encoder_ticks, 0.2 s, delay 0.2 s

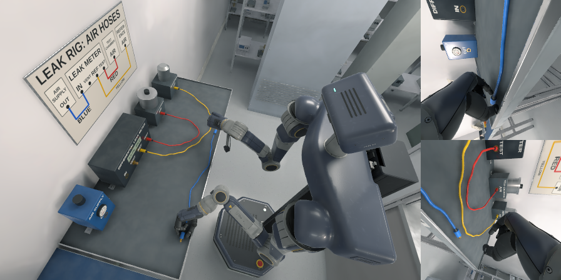R joints -25 7 13 126 -47 -89 -25, 415 -309 111, 1 -76 -65, 100 1 0, 14, tips 15 26 124, 15 68 125, 6 43 74, -10 41 66, -21 39 59. L joints 19 -2 -45 110 -57 -85 2, 418 245 12, -1 77 -64, -100 -1 -1, 14, tips 15 -27 124, 15 -67 126, 6 -43 74, -10 -41 65, -22 -39 59. Torso joints 572. Base. Camera 341 411 943, 7 -58 -81, -97 -24 9
1763,2122,2200,3476,1518,1038,1760,14,15,26,124,15,68,125,6,43,74,-10,41,66,-21,39,59,2264,2029,1532,3295,1405,1084,2072,14,15,-27,124,15,-67,126,6,-43,74,-10,-41,65,-22,-39,59,572,0,0,2048

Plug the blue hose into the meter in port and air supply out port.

1763,2122,2200,3476,1517,1038,1760,14,15,26,124,14,68,125,6,43,73,-10,41,65,-21,39,59,2265,2028,1533,3296,1405,1085,2072,7,15,-31,125,15,-61,126,6,-44,74,-10,-41,65,-21,-39,59,572,0,0,2048
